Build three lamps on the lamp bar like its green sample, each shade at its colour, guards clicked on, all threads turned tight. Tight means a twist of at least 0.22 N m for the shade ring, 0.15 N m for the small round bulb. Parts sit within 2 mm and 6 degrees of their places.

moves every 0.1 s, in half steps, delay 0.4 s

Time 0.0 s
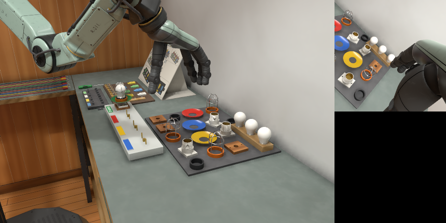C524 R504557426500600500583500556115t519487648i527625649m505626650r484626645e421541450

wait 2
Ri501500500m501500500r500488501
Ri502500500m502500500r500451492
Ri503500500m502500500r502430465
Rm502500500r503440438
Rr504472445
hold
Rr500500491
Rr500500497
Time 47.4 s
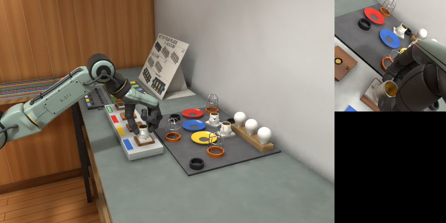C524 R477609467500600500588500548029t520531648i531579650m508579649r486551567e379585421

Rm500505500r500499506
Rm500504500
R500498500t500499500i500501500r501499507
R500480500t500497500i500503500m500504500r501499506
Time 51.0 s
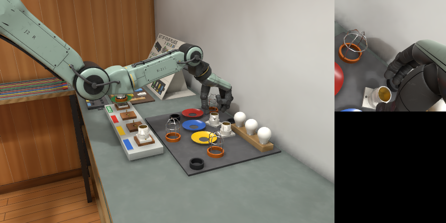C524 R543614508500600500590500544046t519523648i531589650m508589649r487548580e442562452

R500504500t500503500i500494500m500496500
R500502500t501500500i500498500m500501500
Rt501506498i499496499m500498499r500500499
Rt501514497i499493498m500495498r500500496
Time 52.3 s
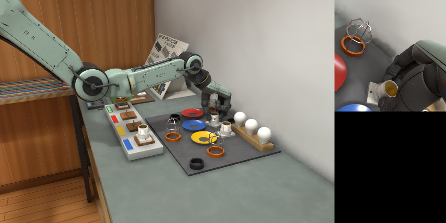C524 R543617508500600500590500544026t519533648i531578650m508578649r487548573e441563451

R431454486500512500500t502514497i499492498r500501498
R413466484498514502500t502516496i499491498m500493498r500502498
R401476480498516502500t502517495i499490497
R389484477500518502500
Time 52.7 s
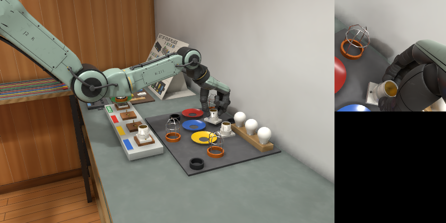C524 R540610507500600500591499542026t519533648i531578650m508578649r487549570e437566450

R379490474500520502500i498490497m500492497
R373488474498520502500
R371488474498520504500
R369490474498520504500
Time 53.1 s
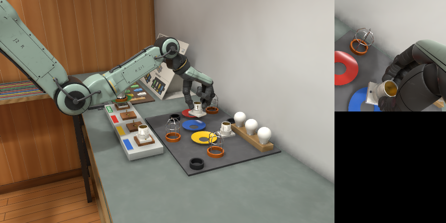C524 R520603503501600501595499531025t520534648i531578650m508578650r487551567e421576446

R373494474498520504500
R381502476498516502500
R401514480500512502500
R437528486500508504500
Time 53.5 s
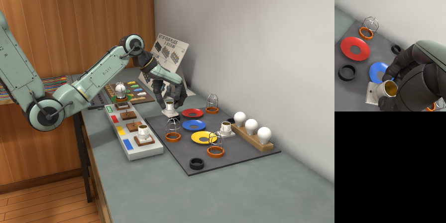C524 R493600498501600501599499516025t520533648i531578650m508578649r487551567e402583438

R470532494
R490520499
hold
hold
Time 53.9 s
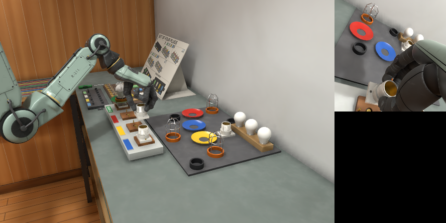C524 R469602493502600501600498505025t520533648i531578650m508578649r487551567e389585428

hold
hold
hold
R500498500
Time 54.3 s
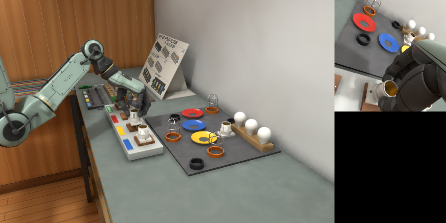C524 R467605493500600500600500504025t520533648i531578650m508578649r487551567e388585427

hold
hold
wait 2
R500504500500498500500t501515496m500493497
R500506498500496500500
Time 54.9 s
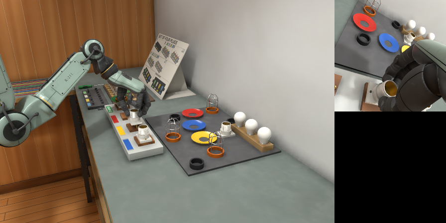C524 R467605493500600500600500504025t520533648i531578650m508578649r487551567e388585427

R500508498i499491498m500494498
R502510500
R502510500
R500510500t501514497
R498510500
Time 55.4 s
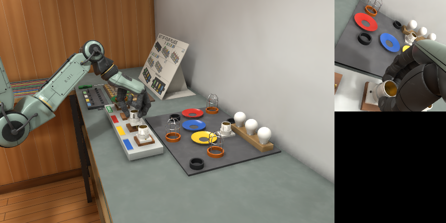C524 R467606492500600500600500506025t520533648i531578650m508578649r487551567e387585426

R500508500t501513497i498492498m500494498
R500504500t501512497i498493498m500495498
Rt501511497
Ri499494498m500496498
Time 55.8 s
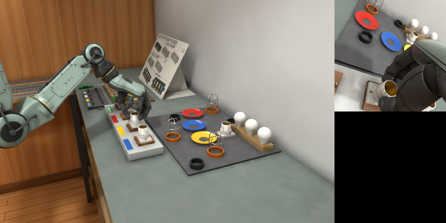C524 R467609493500600500600500506025t519533648i532577650m508578650r487551567e386585426

hold
Rt501507499i499496499m500498499
R500498500t500501500i500499500m500499500
R500496500t500499500i500501500m500500501
R500494500m500501500
R500494500t500499500i500501500
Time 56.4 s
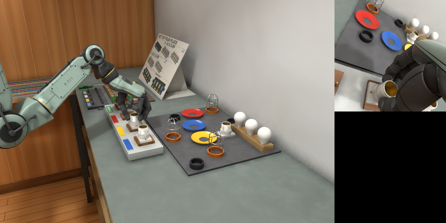C524 R467609493500600500600500506026t519532648i531578650m508578649r487551567e386585425

R500496500i500501500m500501499
Rt500496500i499504500m500504500
Rt500494500i499507500m500506500r500498505
Rt500496500i500506500m500506501r500499506
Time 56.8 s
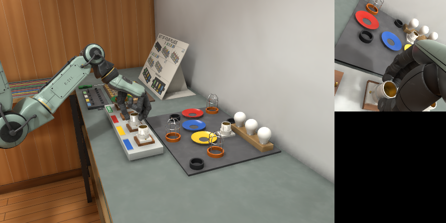C524 R467608493500600500600500506030t519530649i531579650m508579650r487551567e387585426

Rr500499508
R500490500m500502500r500499507
R500472500t501497500i500504500m500504500r500499506
R512460499500502500500
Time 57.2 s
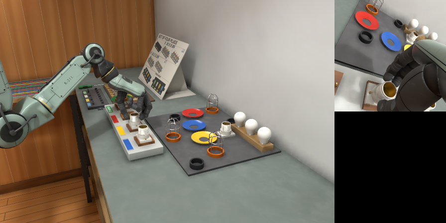C524 R467608493500600500600500506041t519525649i531586650m508585650r487550572e387585426

R532456498500508500500r500499502
R560464496498514500500t500499500
R595478494498522500500
R615492493500530500500
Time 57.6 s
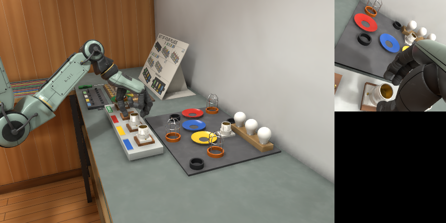C524 R469602492500600501600500505047t520523649i531590650m508589650r487549579e389585428

R623498492500532500500
R625498490500532498500
R625498490500532498500
R623498492500532498500
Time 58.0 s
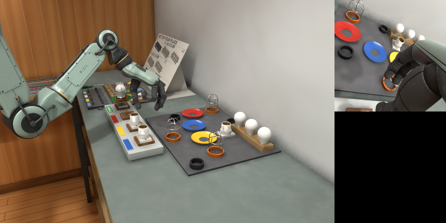C524 R486598491499600500599501489048t520523649i531590650m508590650r487548580e402583439

R621500492500532498500
R615502493498530496500
R603504493498528496500
R593508494500526496500
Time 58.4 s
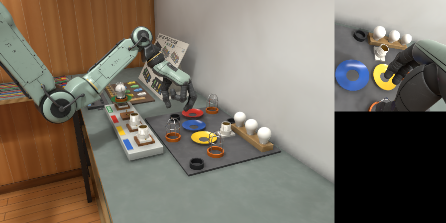C524 R514597489499600500594502466048t520523649i531590650m508590650r487548580e421575449

R582516495500522498500
R570530496500516498500
R560538498500512496500
R540542499500508496500
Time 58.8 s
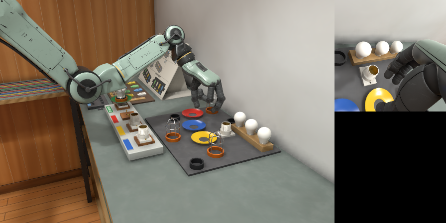C524 R537599487499600500584501446048t520523649i531590650m508590650r487548580e439563456

R518540499
R504528500
hold
hold
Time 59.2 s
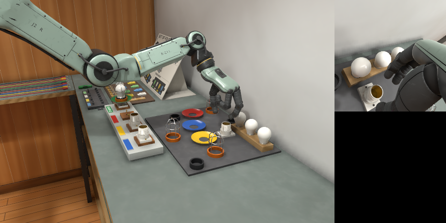C524 R551607486499600500578500438048t520523649i531590650m508590650r487548580e449553460

hold
hold
hold
R500514500
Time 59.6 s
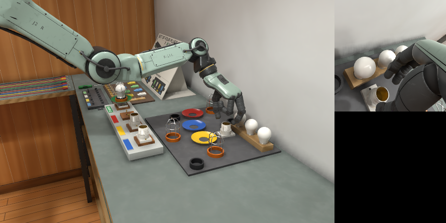C524 R551609486500600500578500438048t520523649i531590650m508590650r487548580e449552459

R500526502t500502500i500497500m500498500
R500530502t500506500i500494500m500494500
R500528500t500509500i500491500m500491500
R500520500t500511500i500489500m500490500
R500512500t500509500i500494500m500495500
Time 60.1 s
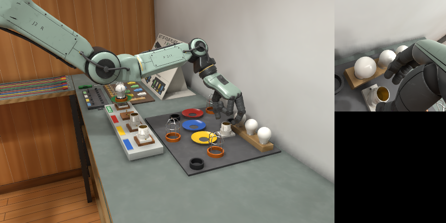C524 R551612486500600500578500438048t520523649i531590650m508590650r487548580e449552460

Rt500503500i500494500m500495500
Rt500504499i499497499m500497499r500500499
R500504500t501511497i499494498m500494498r500500497
Rt501517495i499492497m499492496r500500496
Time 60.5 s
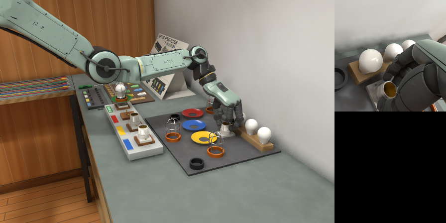C524 R551617486500600500578500438028t520532649i531579650m508580650r487548580e450552460

hold
Rt501518495i499490498m500491497r500500496
hold
Rr500500497
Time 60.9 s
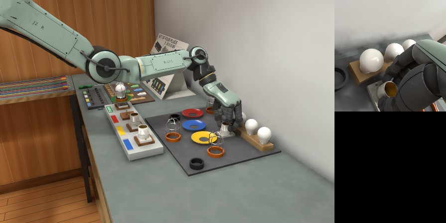C524 R551617486500600500578500438026t520533649i531578650m508578650r487548578e450552460

R500500500r500501497
R500488500
R496474502500496500500t502518495i498491497r500501497
R481454511500488500500
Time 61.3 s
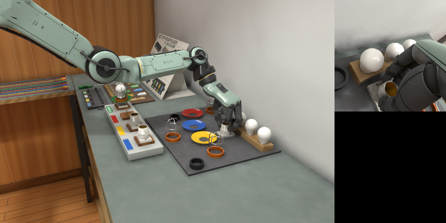C524 R551617486500600500578500438025t520533648i532577650m508578650r487548573e450552460

R463444520500480500500r500501497
R448450527500470500500
R438466532500464502500
R432476536500460502500r499502499
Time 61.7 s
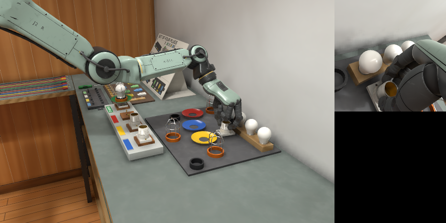C524 R549612487500600500581500441025t520533648i531577650m509578650r487549570e447555459

R419480539500454502500
R405484540500450502500
R393484543500444500500
R385484543500440500500
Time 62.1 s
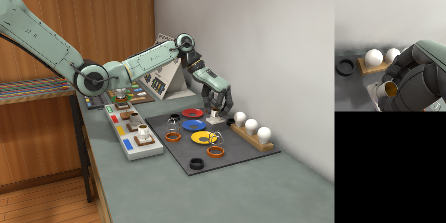C524 R538604493501600500592499460025t520533648i531577650m509578650r487550568e436565456

R381486542500438502500
R379486540500436504500
R379484538500436504500
R378484534502438502500
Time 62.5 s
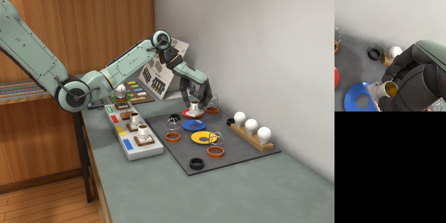C524 R514599503501600500600499504025t520533648i531577650m509578650r486552567e420575450

R376490532502438502500
R376496530500436504500
R384508527500444504500
R398526522502456504500
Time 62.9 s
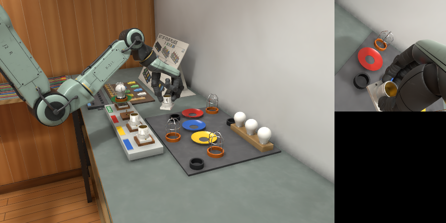C524 R487596512501600500587499549025t520533648i531577650m509578650r486552567e407581443

R427540513502472502500
R459544507500486502500
R484534503
R496516502
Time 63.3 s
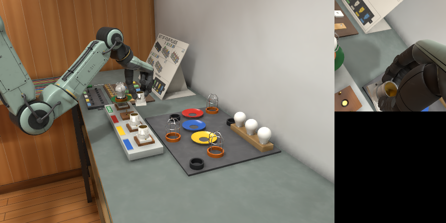C524 R462598518501600500560500580025t520533648i531577650m509578650r486552567e397584436

hold
hold
hold
R500500500500498500500
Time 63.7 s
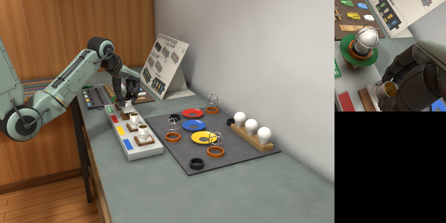C524 R457604519500600499555500584025t520533648i531577650m509578650r486552567e393584433

R500504500t502517496m499491497
R500508500500498500500
R500510500
R500510500
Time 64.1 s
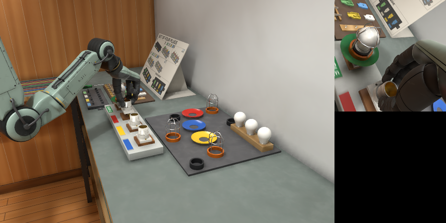C524 R457605519500600500555500584025t520533648i531577650m509578650r486552567e393584433

R500510500t502515496i499493498m500493497
R500510500
R500510500t501514496
R500506500m500494498
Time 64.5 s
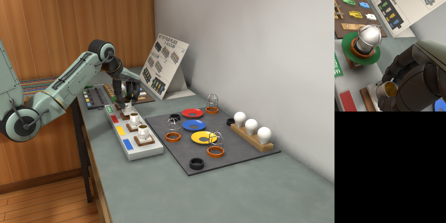C524 R457607519500600500554500584025t520533649i531577650m508578650r486552567e393585432

R500502500
Rt501516496m500493498
Rt501517496i498492498
hold
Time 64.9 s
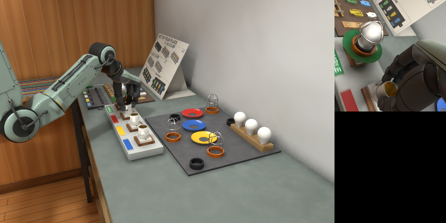C524 R457609519500600500554500584025t521533649i531577650m508578650r486552567e392585432

Rt500508498i499496499m500496499
R500498500t500499500i501500500m500500499
R500496500m500501500
R500494500i500501500
R500494500t500500499m500501500
R500496500t500499500i500502500m500502500
Rt500495500i500506500m500506500r500499501
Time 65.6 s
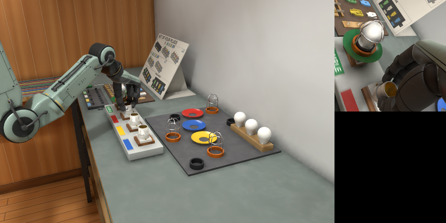C524 R457608519500600500554500584028t520531649i532578650m508579650r486552567e392585432

Rt500493500i500508500m500506500r500498506
Rt500496500i499506500r501497508
Rt499501500i499500500m500499500r501497508
R500490500t499500500i499502500m500502500r500499506
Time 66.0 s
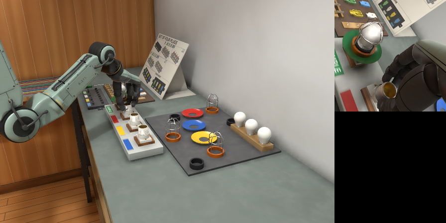C524 R457608519500600500554500584031t520530649i532579650m508581650r486552567e392585432

R502476500t499496500i500505500m500506500r500500504
R520474495500504500500t500491500i500509500m500510500r500500503
R549484489500508500500t500489500i500510500m500511500
R579494481500514500500t500489500i500511500m500511500r500500501
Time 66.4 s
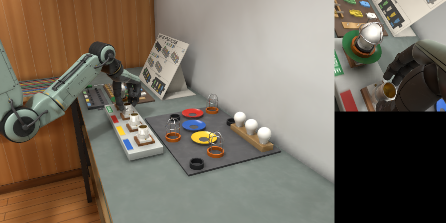C524 R457607519500600500554500584040t520526649i531585650m508585650r487548576e393585432

R606494475500522500500t500489500i500511500m500511500
R620492472500528500500t500489500i500511500m500511500
R624492472500530500500t500488500i500511500m500511500
R622496472500530498500t500488500i500511500m500511500
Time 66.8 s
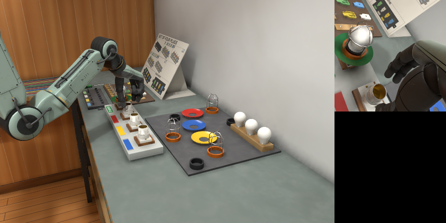C524 R464603517500600500557500582060t519517649i531595650m508596650r487548579e398584436

R622502472500530498500t500491500i500509500m500508500
R618512471500530498500
R610524473498528498500
R592540478498524496500
